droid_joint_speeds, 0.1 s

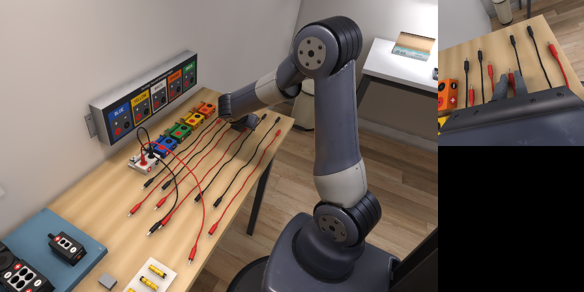R joints 18 33 100 -63 49 -65, 441 -282 31, 2 -72 -70, -100 -2 0, 18. Torso joints 361. Base. Camera 146 486 625, 35 -67 -66, -86 -51 7

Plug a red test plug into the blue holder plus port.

[0.02, 0.07, 0.00, -0.03, -0.07, 0.07, 0.86, 0.000, 0.000, 0.000, 0.00]
